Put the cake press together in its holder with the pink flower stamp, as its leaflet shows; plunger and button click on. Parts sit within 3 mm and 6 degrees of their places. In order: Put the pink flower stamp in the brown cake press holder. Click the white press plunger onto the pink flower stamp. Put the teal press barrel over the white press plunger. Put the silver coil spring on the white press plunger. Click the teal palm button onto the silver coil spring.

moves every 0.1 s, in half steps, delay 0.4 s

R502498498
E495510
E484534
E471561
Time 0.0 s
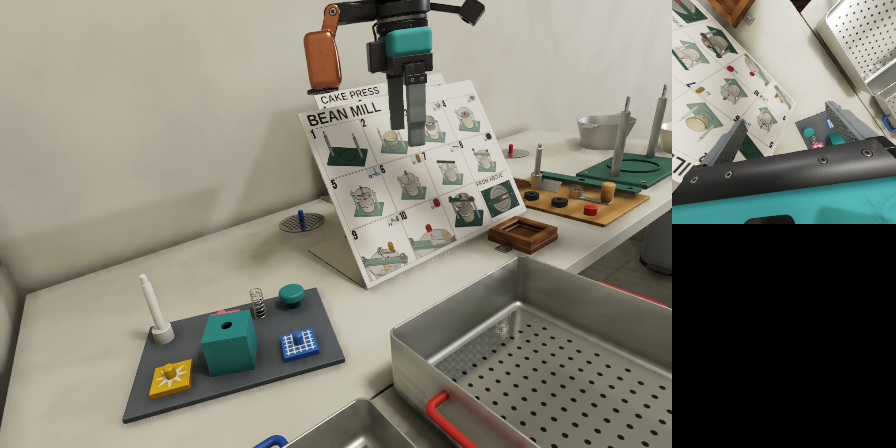C524 R521529380500600500505500400110

E464577
E467570
E478546
hold
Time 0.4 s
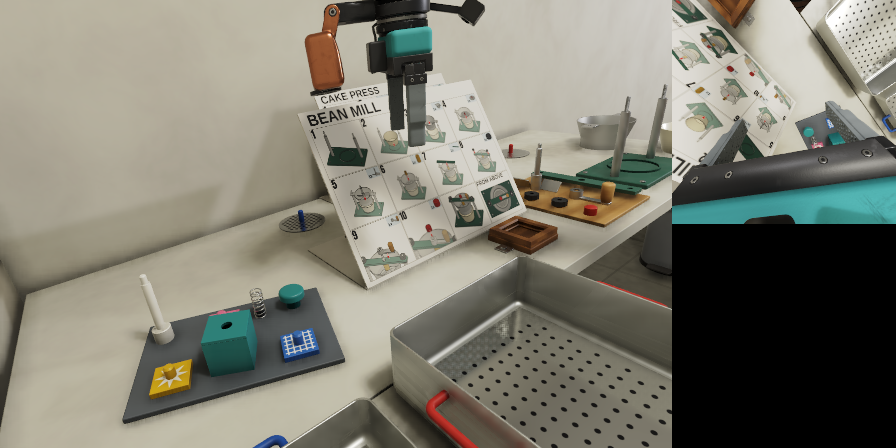C524 R521529380500600500505500400110

hold
hold
hold
hold
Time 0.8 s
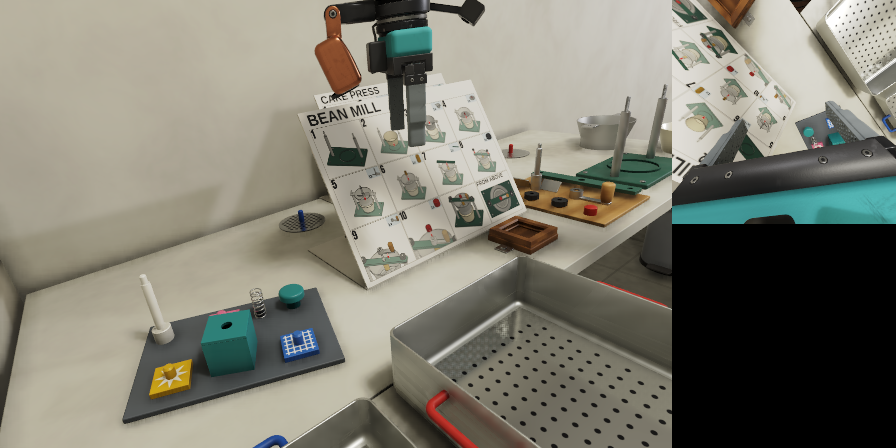C524 R521529380500600500505500400110

hold
R490498495500498500500
R476498491500494500500
R451506483500488500500
R429516475500480500460
R410530470500472500460
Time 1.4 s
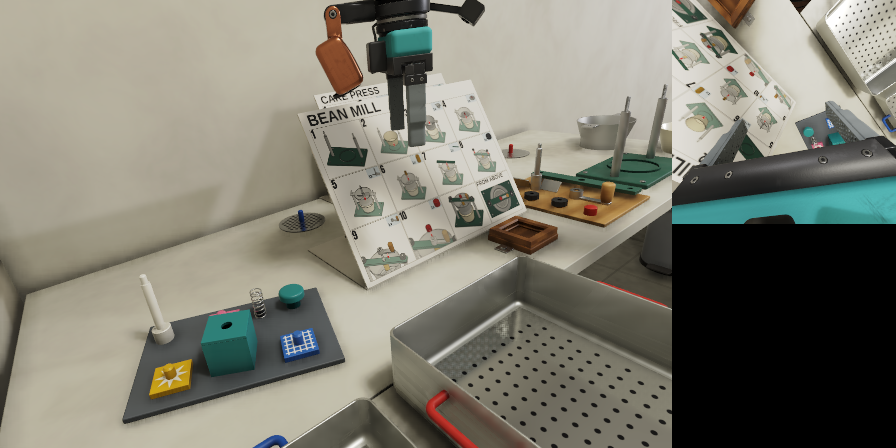C524 R521529380500600500505500400110

R403544466500464500460
R404550468500460502460
R411554469500458502465
R417554471499458502500
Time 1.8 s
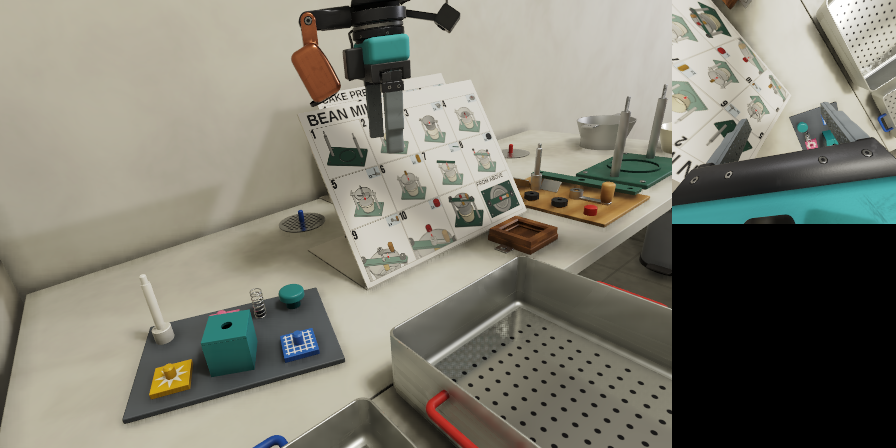C524 R511531377500600500514500401087

R421556473499458502500
R422556474499458502500
R424556473500458500500
R424558474500458500500
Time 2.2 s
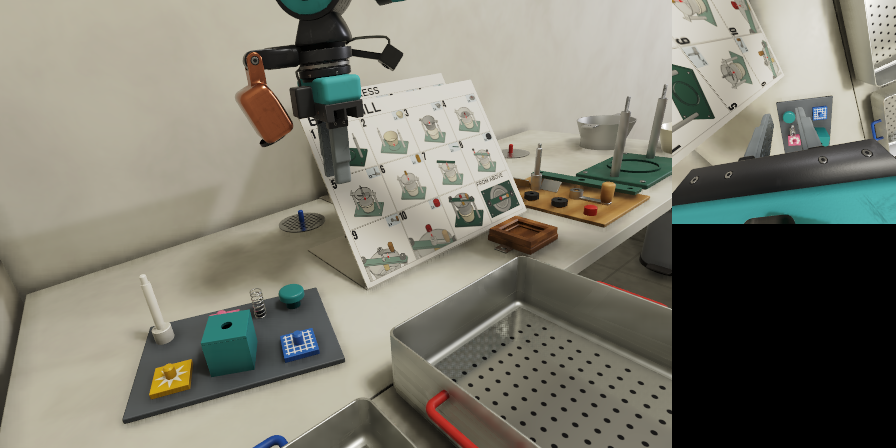C524 R494540371500600500538500407032

R424560475500458500500
R421562474499458502500
R420564471499460501500
R416566471500462503500
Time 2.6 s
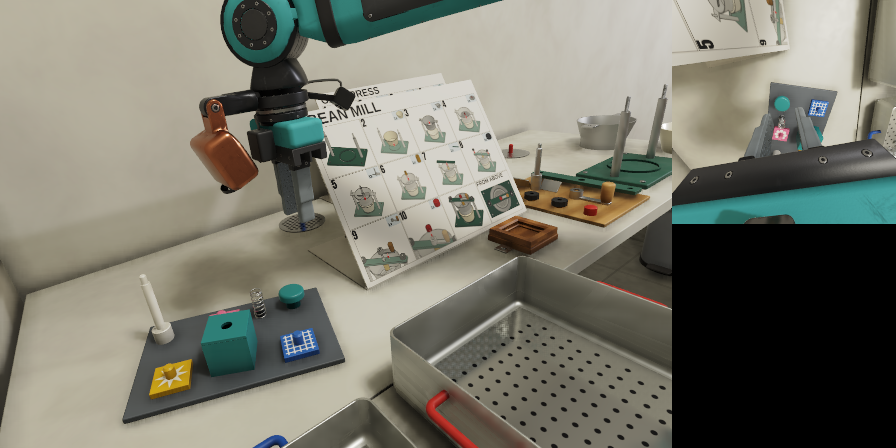C524 R479551367501600500561500421032

R418562472501466502500
R428554476501472502500
R442542480500480500500
R460528487498486501500
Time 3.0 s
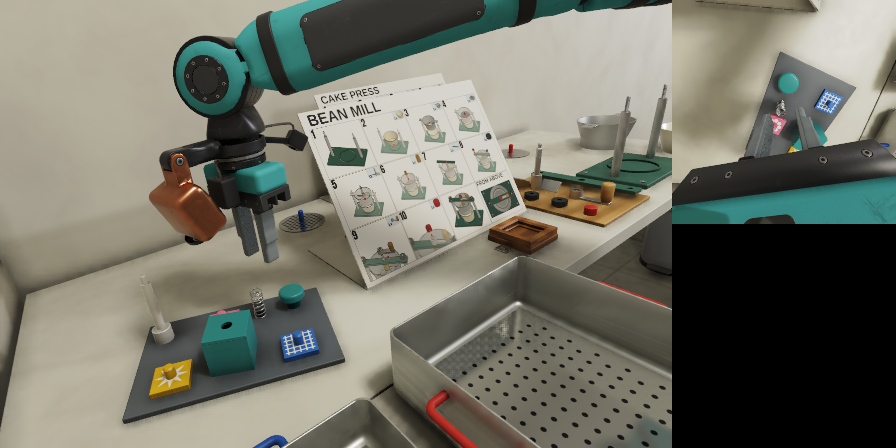C524 R465562362500600500579500439032

R474516489
R485508492501496502500
R493502495
R496502497
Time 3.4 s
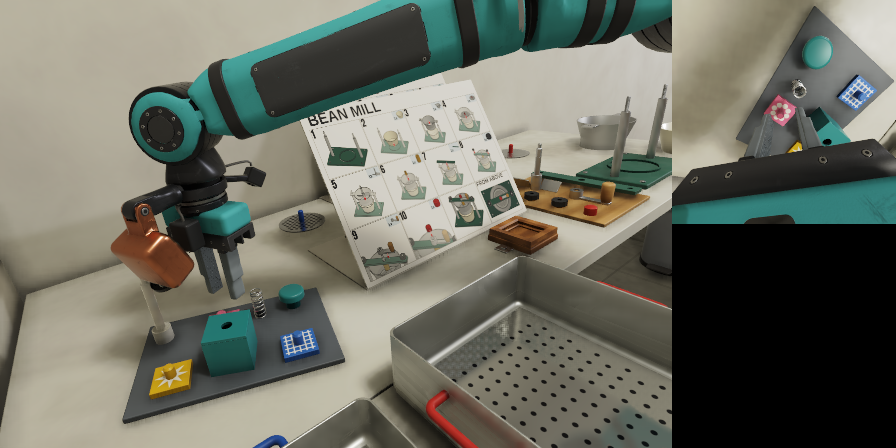C524 R452572358500600500588500453032

hold
R502498499
hold
hold
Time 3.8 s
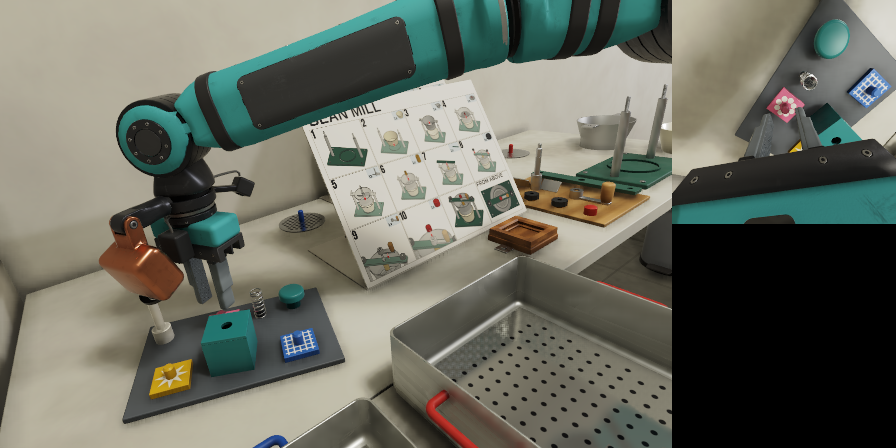C524 R449574357500600501589500455032

hold
hold
R504494498
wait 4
R503506501
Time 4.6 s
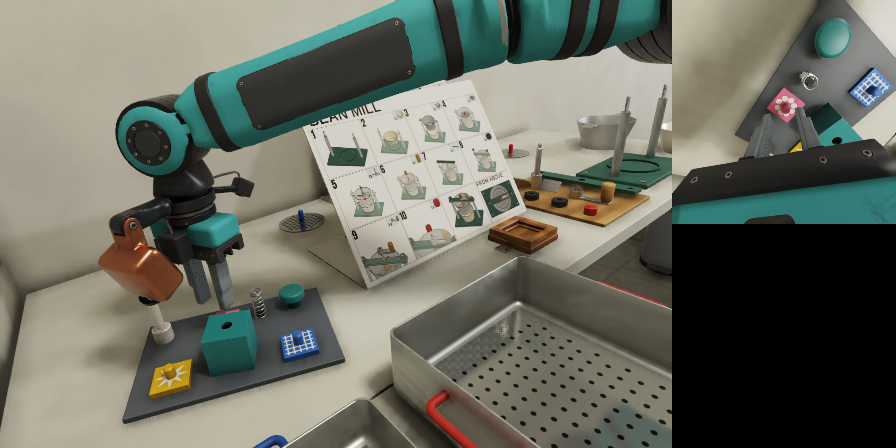C524 R449574357500600501589500455032

R504514500
R506524499
R506528499
R504524500
R504518500
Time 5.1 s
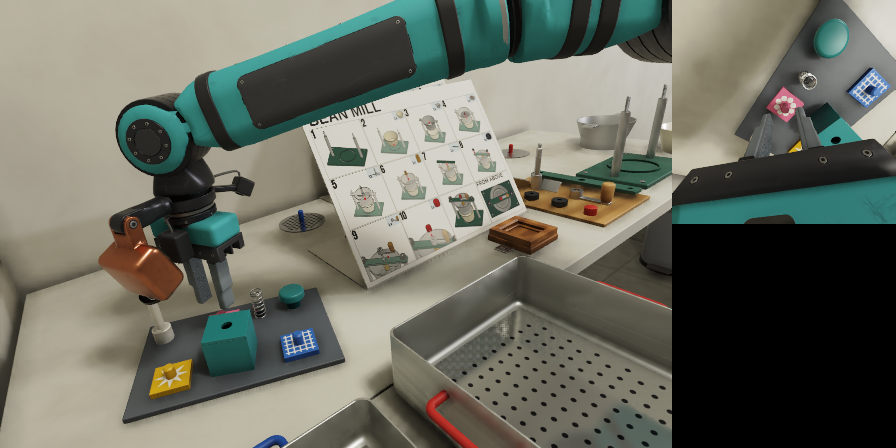C524 R449574357500600501589500455032

R502510499
hold
R502502499
R502498499499500498468
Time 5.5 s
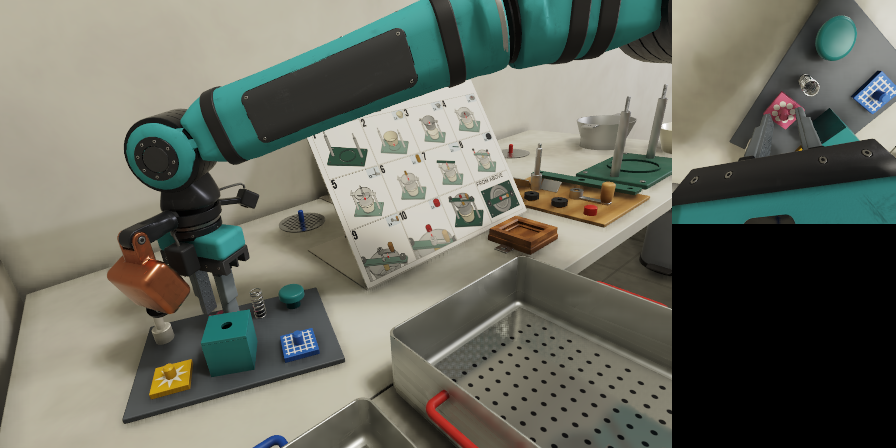C524 R450579357500600501589500455032

R502498499
hold
hold
hold
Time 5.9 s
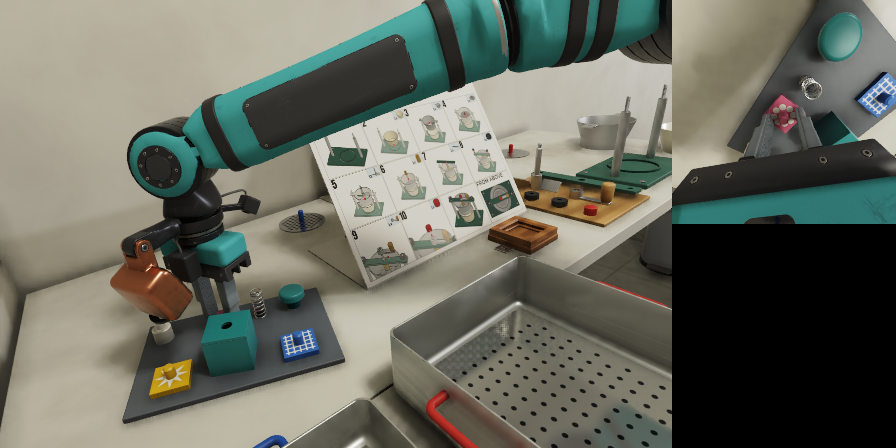C524 R450581357500600501589500455032

hold
R502484499
R502468499
R502442499
R504426500
R507422501
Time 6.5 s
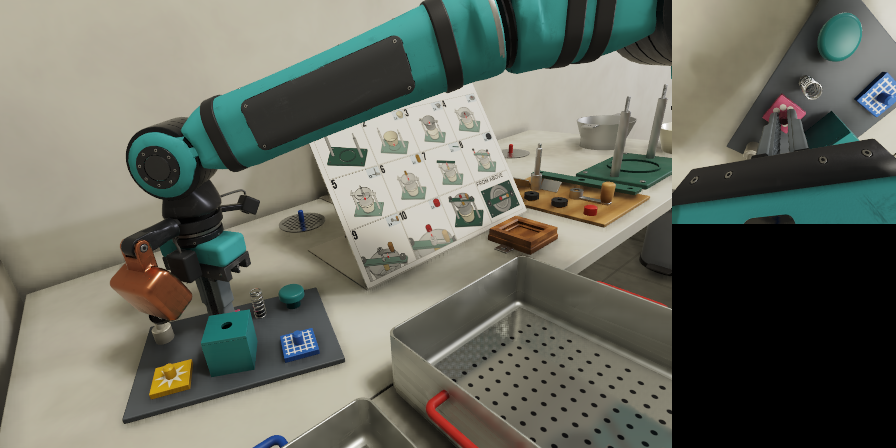C524 R450581357501600500589499455011

R518432504500498500500
R543448514500496500500
R572460524
R599470534501494502500
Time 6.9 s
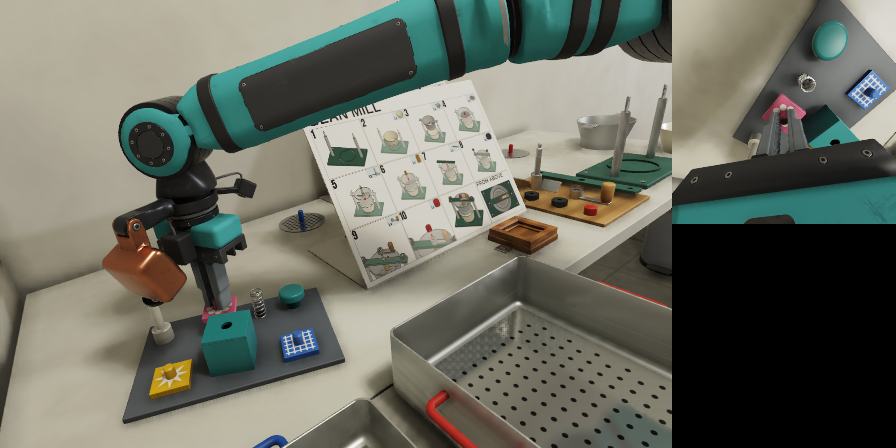C524 R450573357501600500589500455011

R615480540500492500500
R621488543500490500500
R623492544500490500500
R623494543500490500500
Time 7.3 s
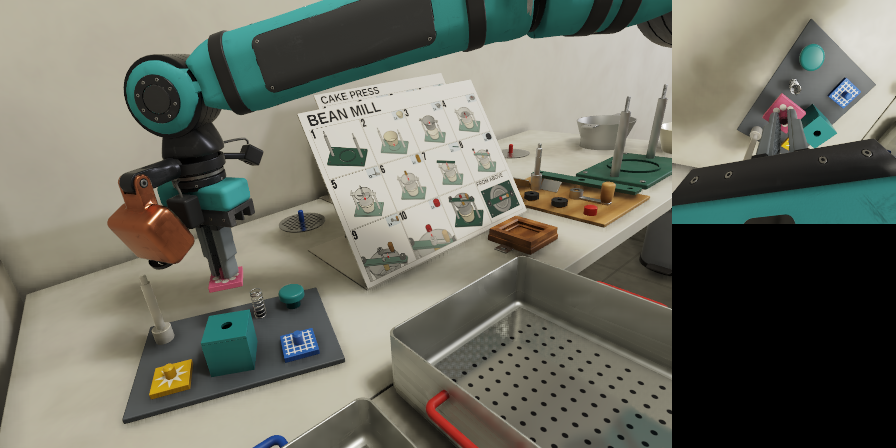C524 R456563359500600500590500457011

R623496542500490500500
R624500544501488497500
R623502544501488497500
R623504544501488497500
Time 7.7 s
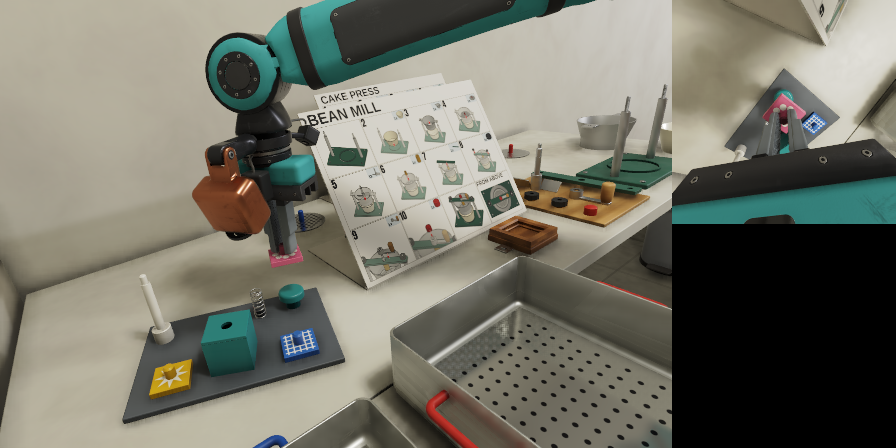C524 R477561367500600500592500462011

R623504542500488500500
R622504542500486500500
R623506544500486500500
R623508544502488499500
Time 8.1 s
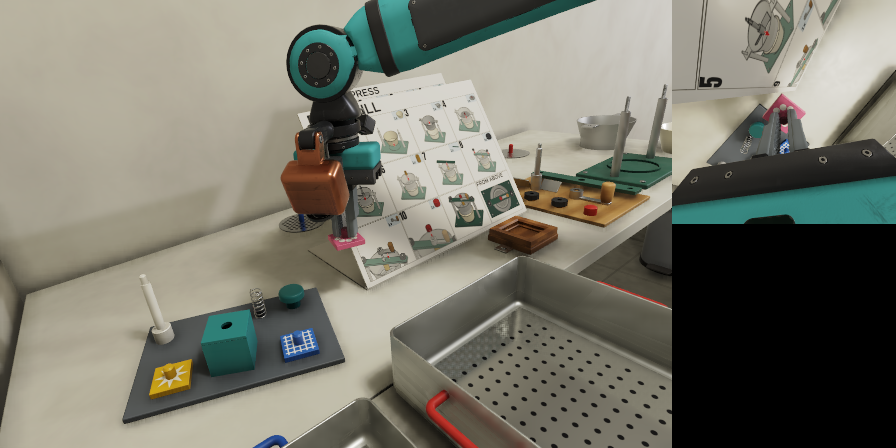C524 R499561375500600500595500469011

R623510543501488498500
R622510543502488498500
R621512543502488498500
R621516543502490500500
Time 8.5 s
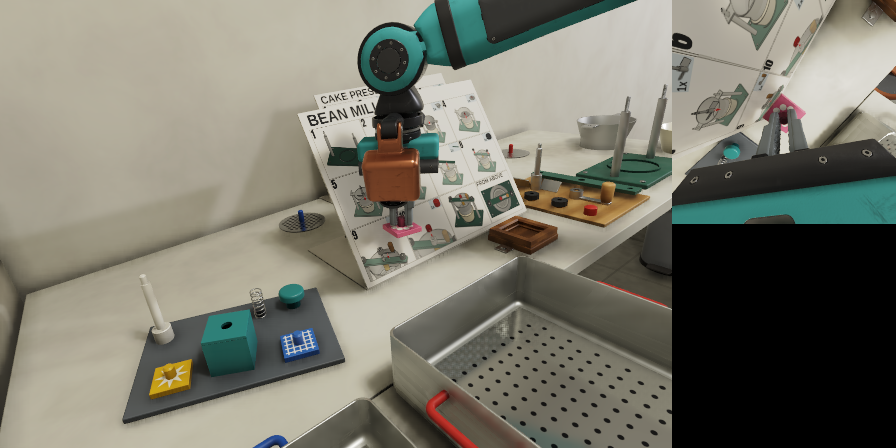C524 R521562383499600499597500477011

R622518543500490500500
R619520542500490500500
R614524540502492498500
R598526534502494498500
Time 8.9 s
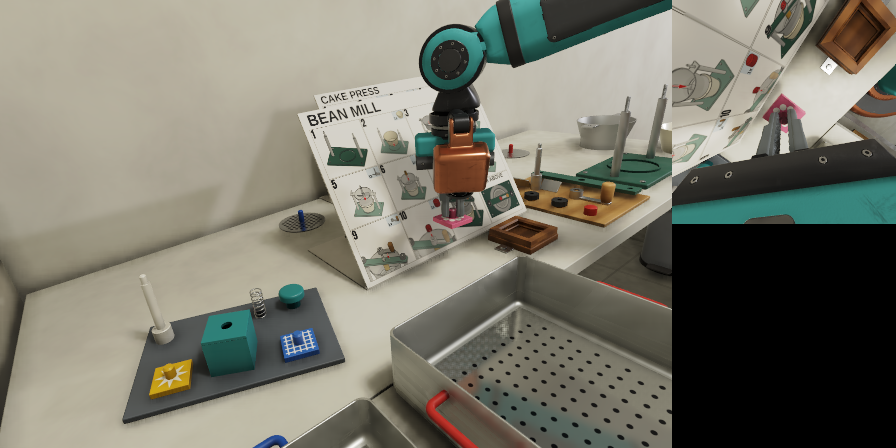C524 R542565390500600500599500484011

R579526527502496498500
R552524518
R529522512
R512516505
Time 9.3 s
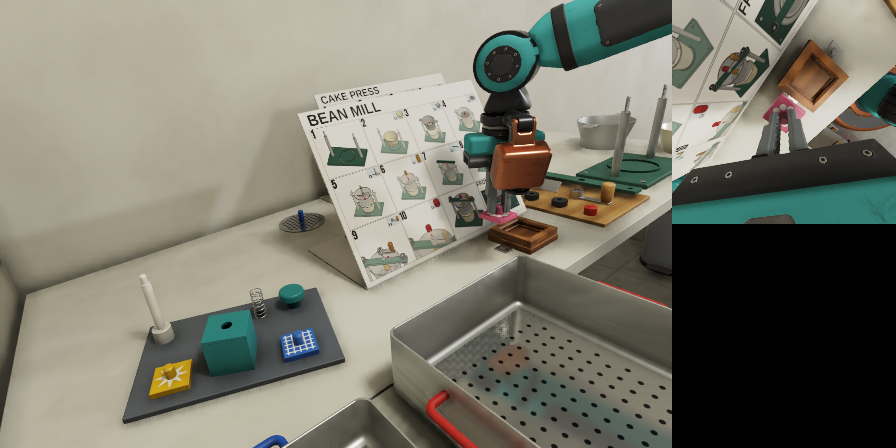C524 R564569398499600499600501490011

R506510502500498500500
hold
R502500500
hold
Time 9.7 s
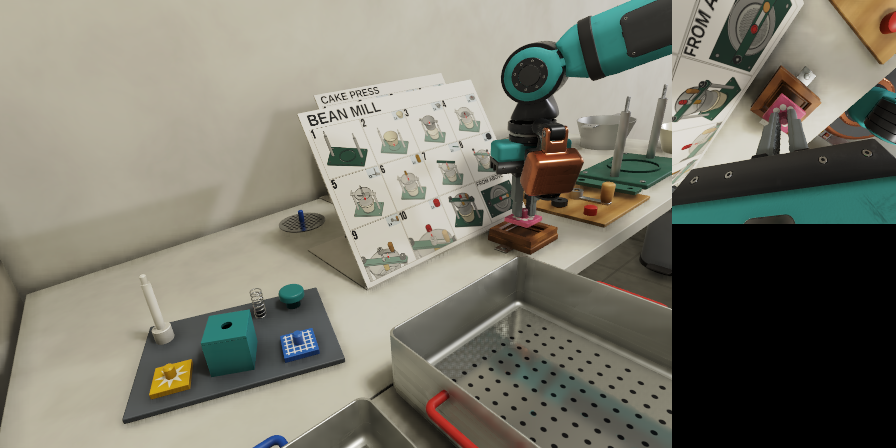C524 R574574402500600500600500492011

hold
hold
R500508500
R500518502
R500522502
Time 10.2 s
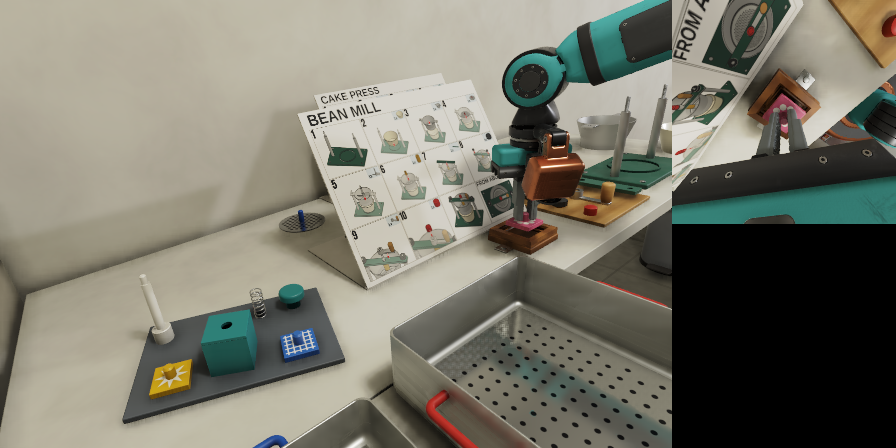C524 R575575402500600500600500493011

R500520500
R500518500
R502514500
R502508500
hold
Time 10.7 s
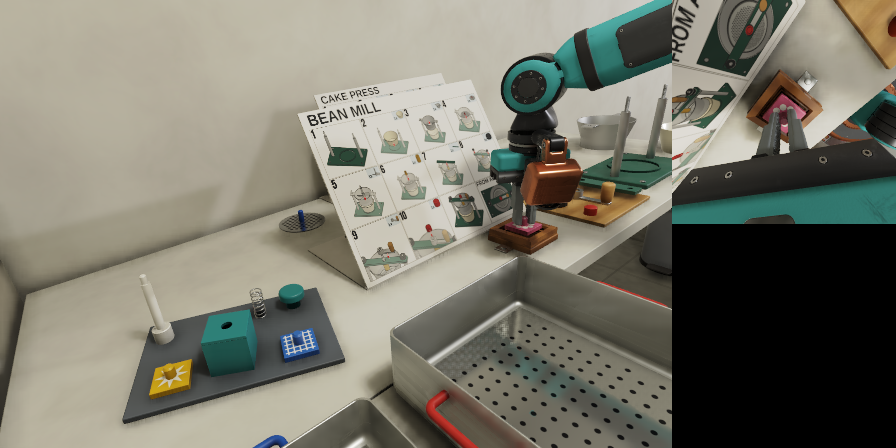C524 R575577402500600500600500493011

R502502500
R502500500
hold
hold
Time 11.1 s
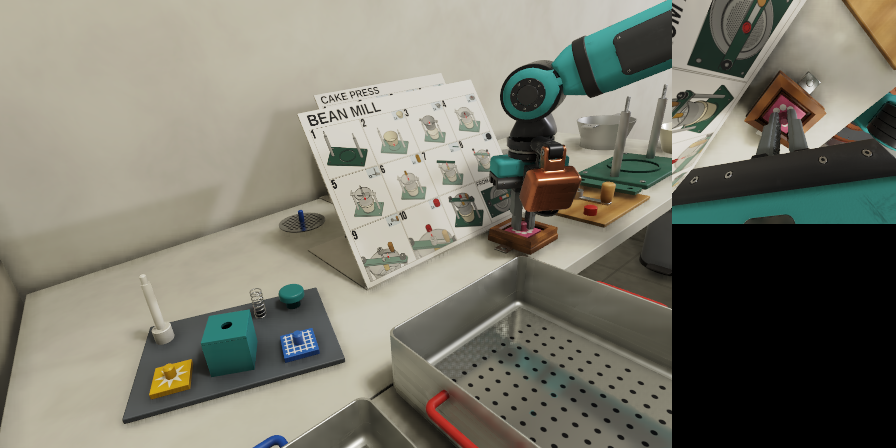C524 R575580402500600500600500493011

R502498500
hold
hold
hold
R502498500500500500513
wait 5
R502488498
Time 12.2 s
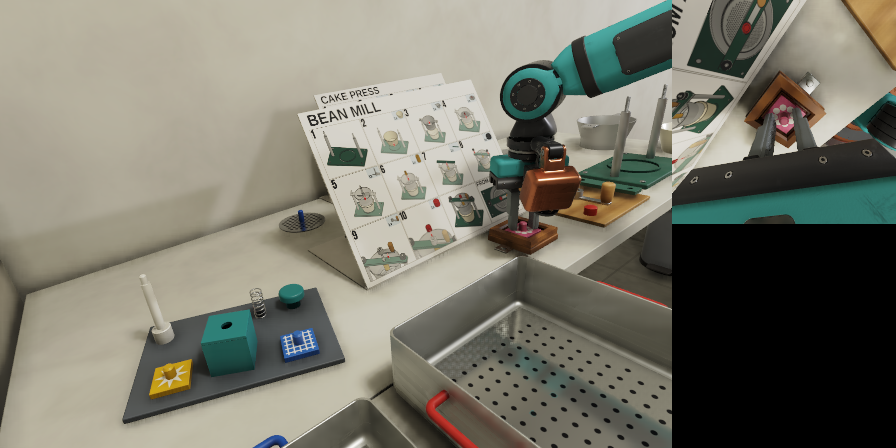C524 R575580403500600500600500493024

R500476498
R487464493500502502500
R467460488
R436462479500506500500
R411464469500508500508
R392468461500510500500
R383470458500512500500
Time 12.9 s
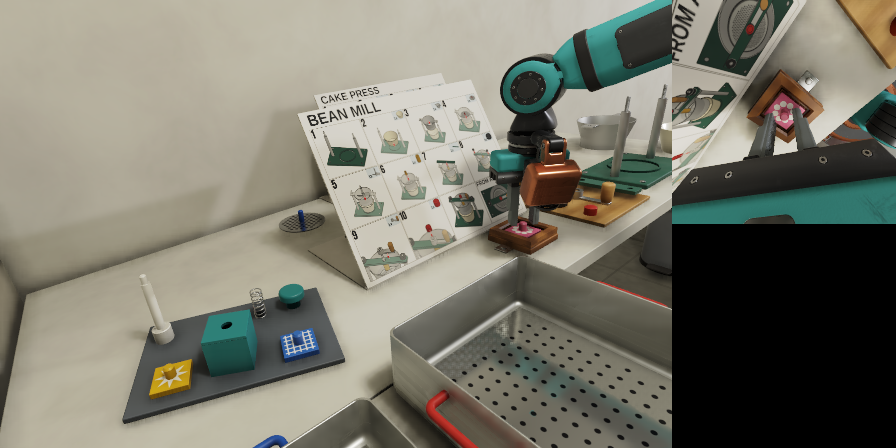C524 R574577402500600500600500493024

R380472458500514500500
R379474458498516502500
R380474456498516502500
R378474456498518502500
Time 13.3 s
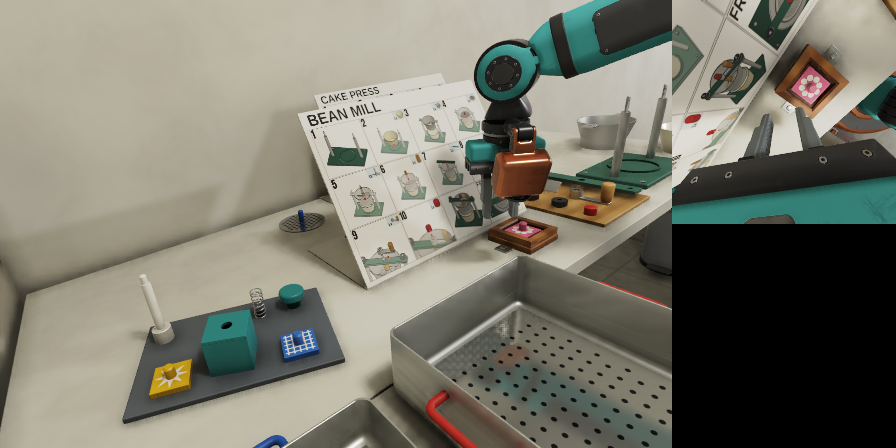C524 R560571397500600500599500488032

R378476456500518502500
R379478457500518502500
R378478457501518502500
R378478456498520501500
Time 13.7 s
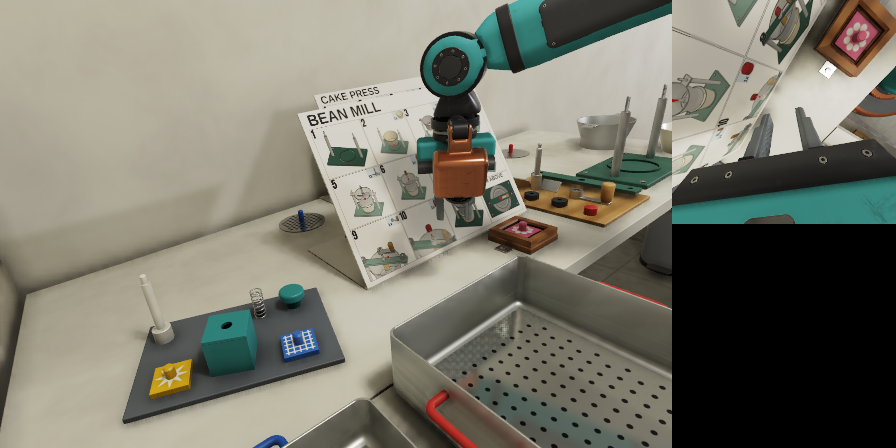C524 R541566391501600500598499480032

R378478457498520501500
R378480458499520503500
R377482457501518502500
R378482456501518502500
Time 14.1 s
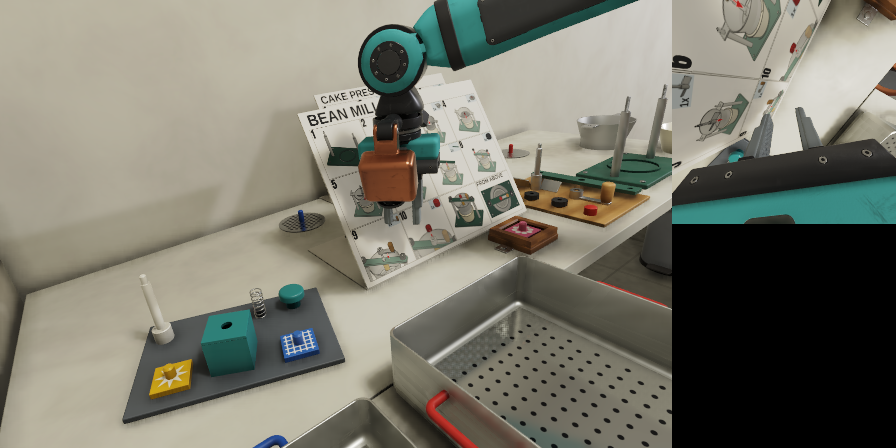C524 R516562382501600501595500468032

R379482456500518500500
R379482457499518503500
R379484455499518503500
R379486456499518503500
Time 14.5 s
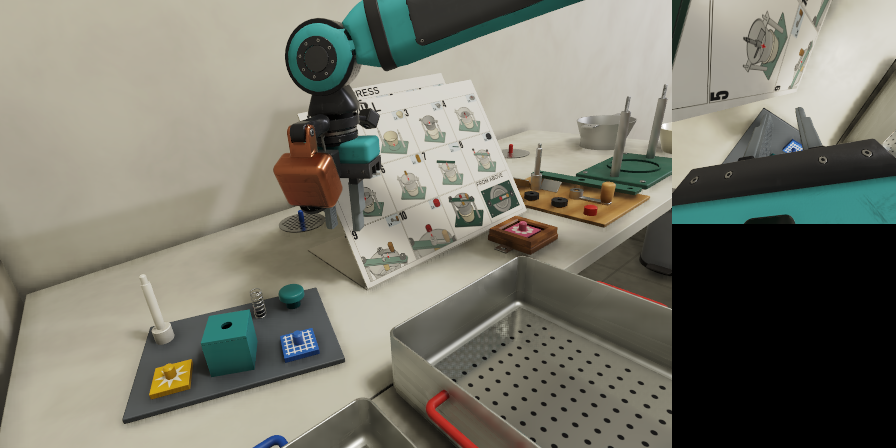C524 R493559375500600500590500457032

R378488456500516500500
R377488457500516500500
R379490458500514500500
R384492459500512503500
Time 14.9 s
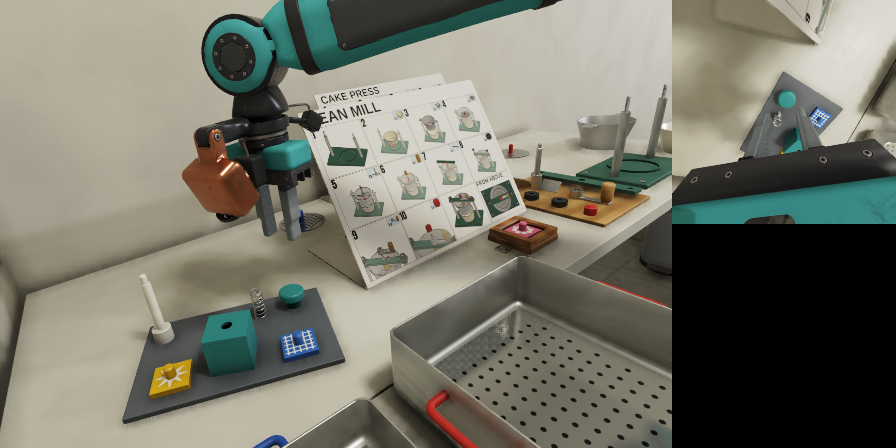C524 R471556367500600500585500447032

R400494464500510503500
R418496469
R442496478500504500500
R461498486
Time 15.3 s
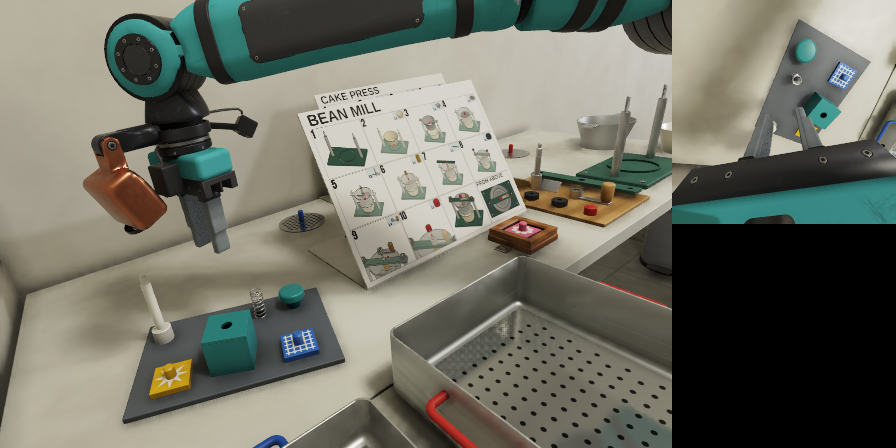C524 R449554359501600500579500438032

R478498493500502500500
R489498496
hold
hold
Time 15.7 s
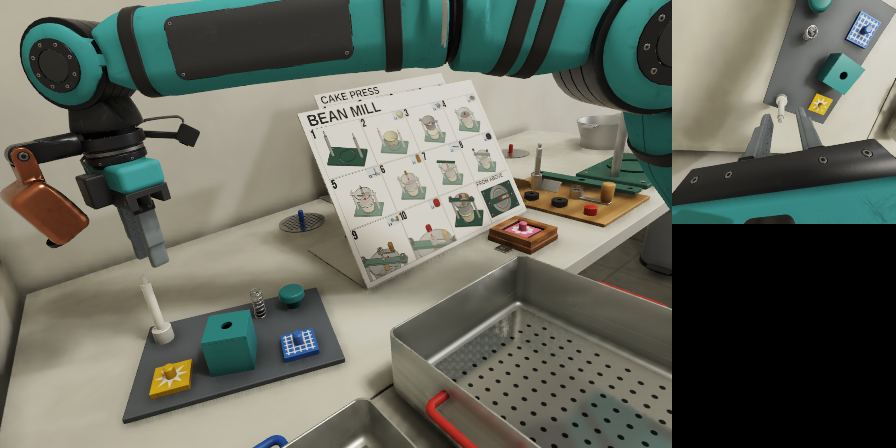C524 R434554354500600500576500435032

R502498499
hold
hold
R502508499
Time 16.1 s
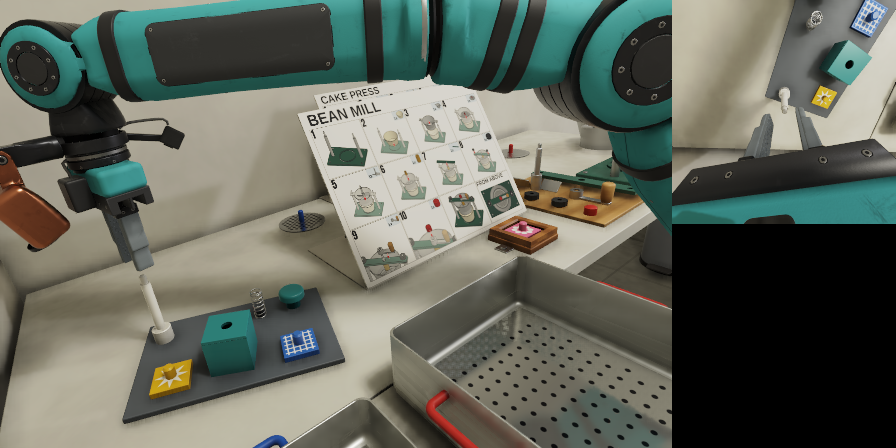C524 R429554353500600500575500434032

R502520499
R503542497
R503558497
R504564499
R503556500
R503540500
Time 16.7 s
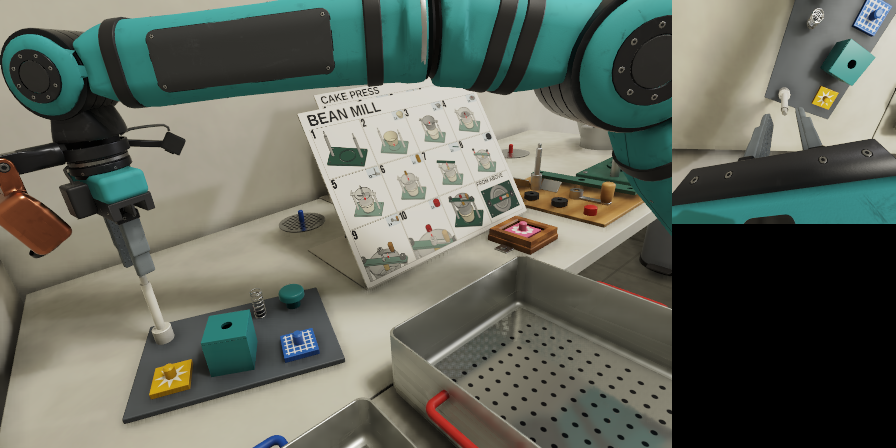C524 R429556353500600500575500434032

R502526499
R502514499
R502508499
hold
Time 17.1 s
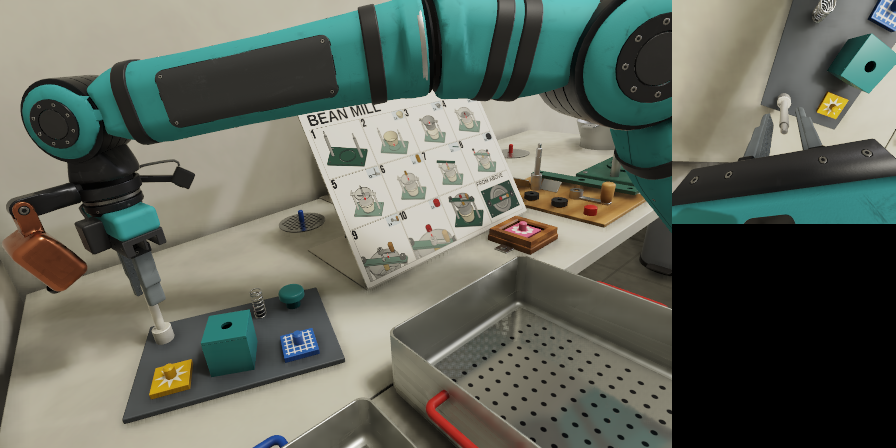C524 R429568352501600500575500434032

hold
R502498499500500500468
hold
hold
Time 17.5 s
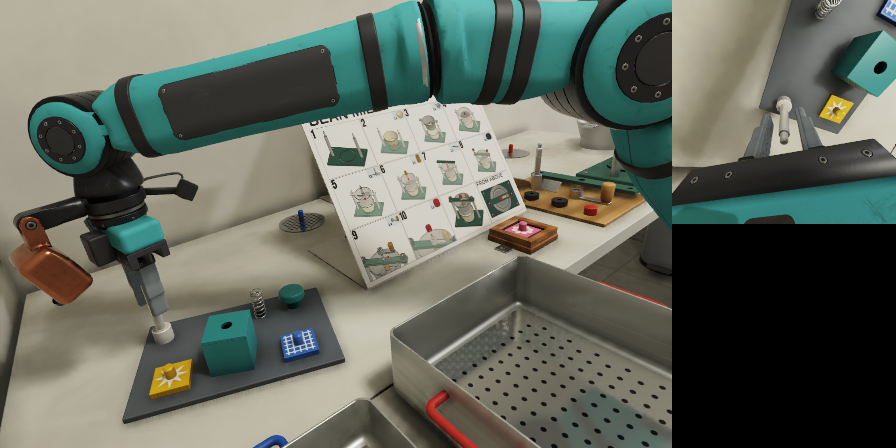C524 R429571352500600500575500434032

hold
hold
hold
R503486500
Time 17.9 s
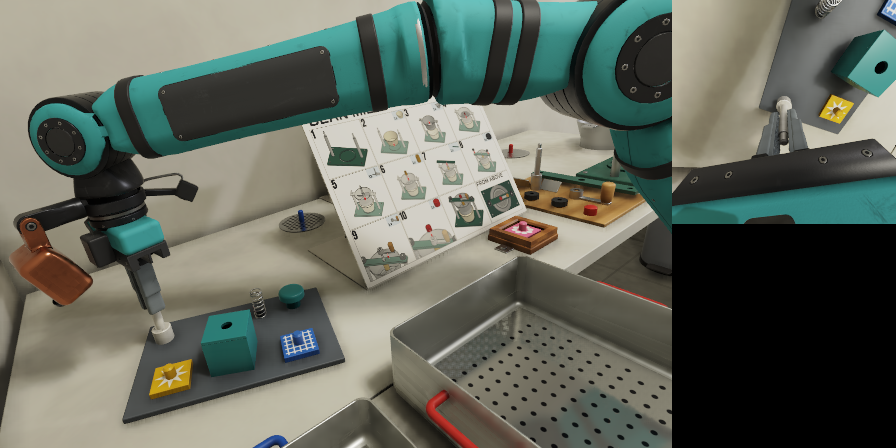C524 R429571352500600500575500434011

R503474500
R504458502
R510450502
R529450509
R557456516
R589462528
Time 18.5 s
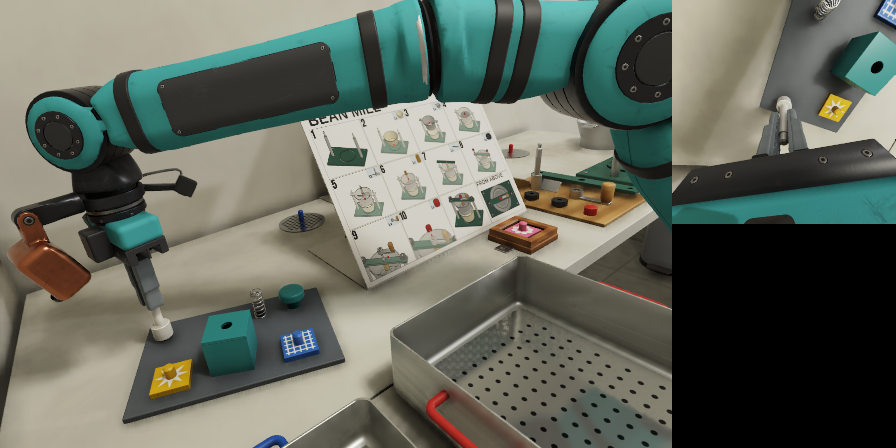C524 R429569352500600500575500434011

R610468537
R621472541
R623478541
R625482542500500500500
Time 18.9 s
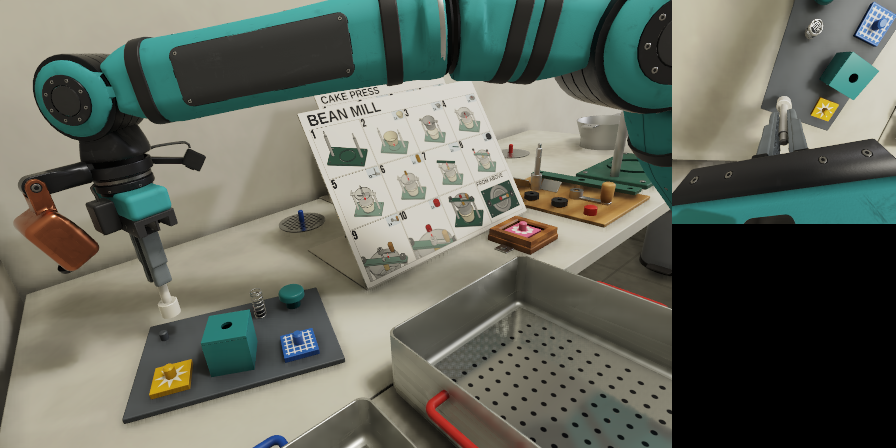C524 R436561354500600500575500434011

R625484542
R626484541
R626486541
R626488541
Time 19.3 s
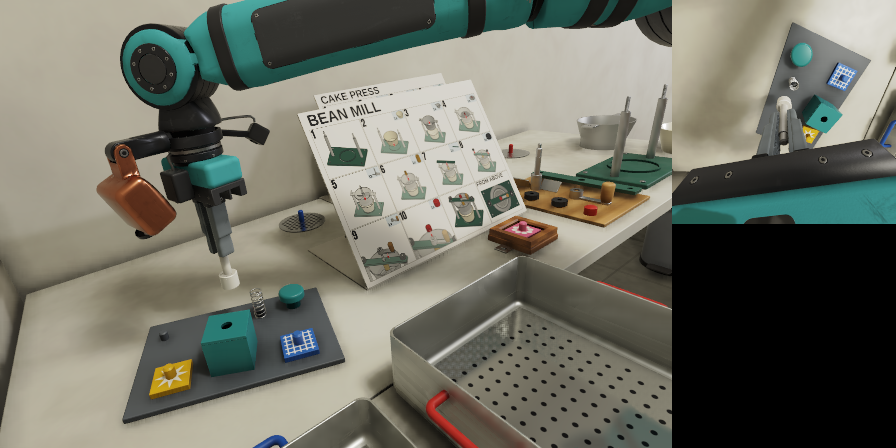C524 R457557362500600500575500434011

R626488541
R626490541
R628490542
R626492541
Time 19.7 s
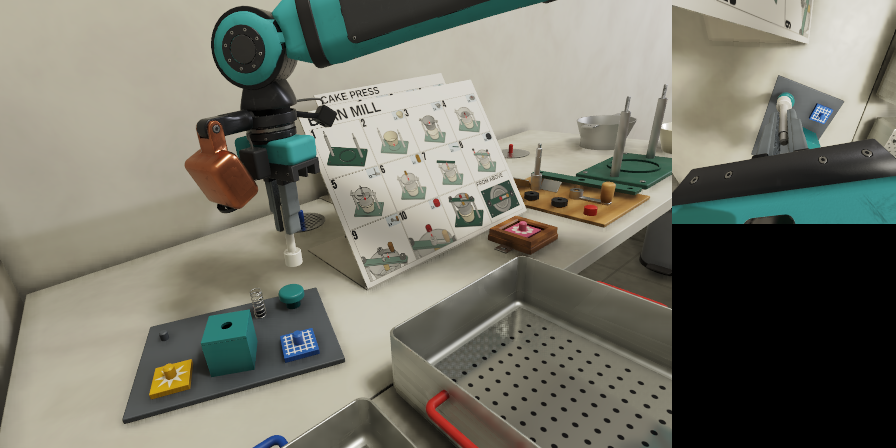C524 R479554369500600500575500434011

R625492542
R625494542
R628496542
R628498542
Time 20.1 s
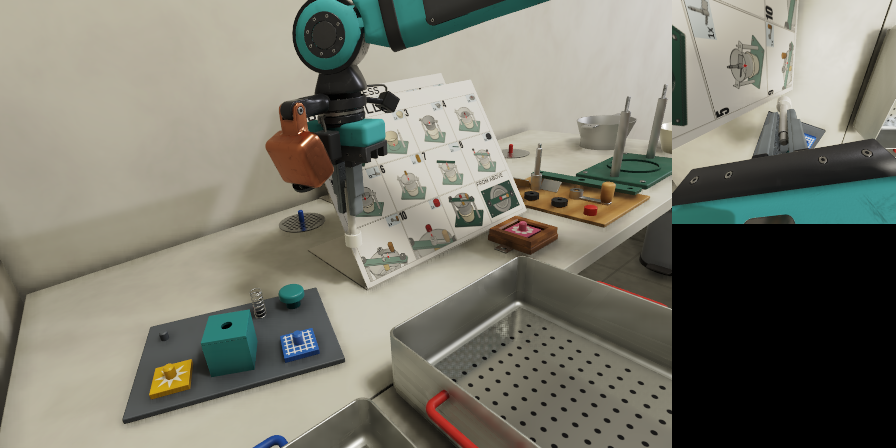C524 R502553377500600500575500434011

R626498541
R625500542
R625500542
R625504542
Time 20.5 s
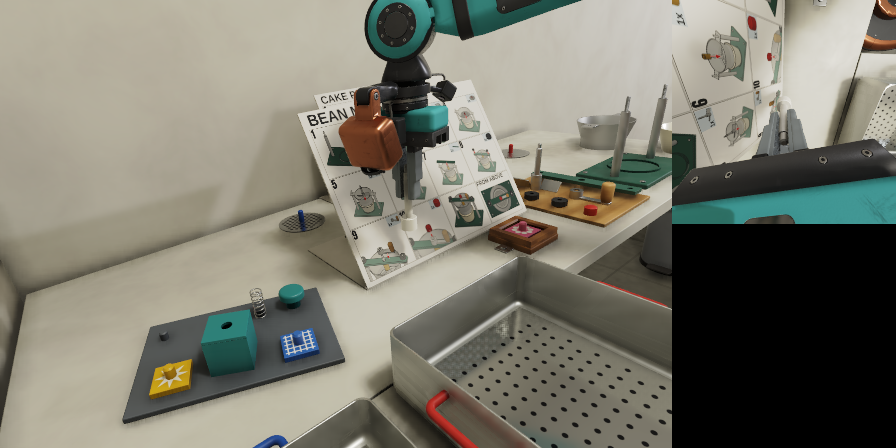C524 R524553385500600500575500434011

R625506542
R622510539
R615514537
R594520532
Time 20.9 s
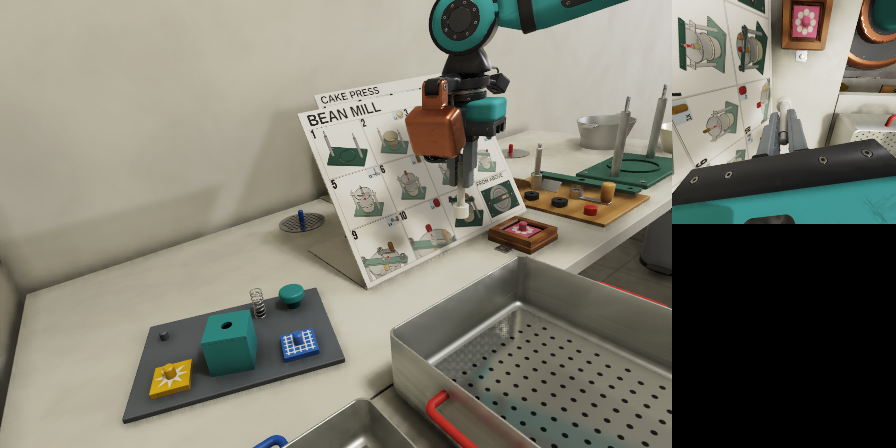C524 R546553393499600499575500434011

R571526526
R540528515
R519526507
R506520500
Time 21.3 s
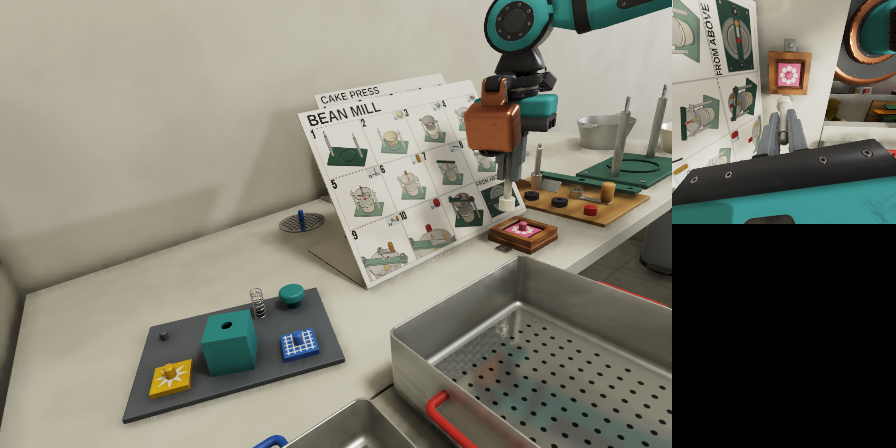C524 R568556400499600499575500434011

R502512499
hold
hold
R501498502
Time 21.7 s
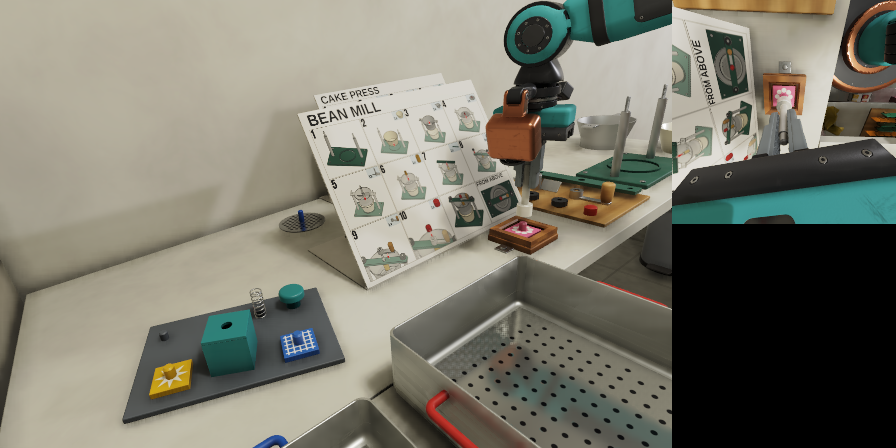C524 R575561402500600500575500434011

hold
hold
R502498499
hold
hold
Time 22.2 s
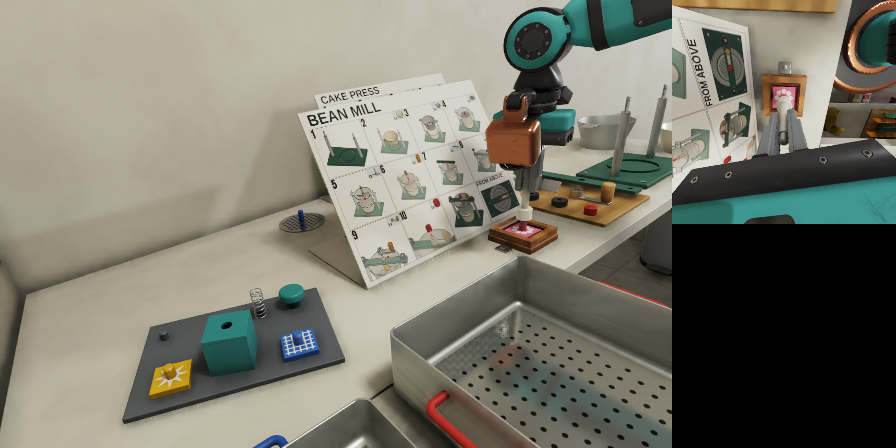C524 R575562402500600500575500434011

R502506499
R503512500
R503516500
R503514500
R502514499
R502514499
